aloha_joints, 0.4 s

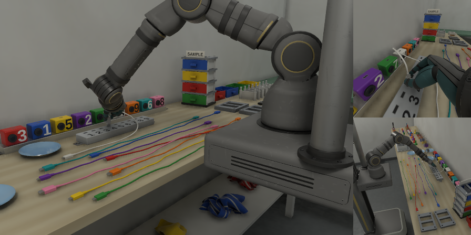R joints -21 56 5 84 98 -56 7, 620 89 57, 69 -1 -73, 2 -100 4, 4, tips 13 28 105, 13 53 105, 5 37 56. Torso joints 537. Base. Camera -182 704 326, 62 -74 -26, -77 -64 0
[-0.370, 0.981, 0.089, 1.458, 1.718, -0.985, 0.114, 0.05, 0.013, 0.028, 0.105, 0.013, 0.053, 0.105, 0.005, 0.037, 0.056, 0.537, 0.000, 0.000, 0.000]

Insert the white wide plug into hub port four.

[-0.371, 0.994, 0.088, 1.452, 1.714, -0.983, 0.124, 0.00, 0.012, 0.034, 0.103, 0.014, 0.046, 0.103, 0.005, 0.037, 0.055, 0.537, 0.000, 0.000, 0.000]
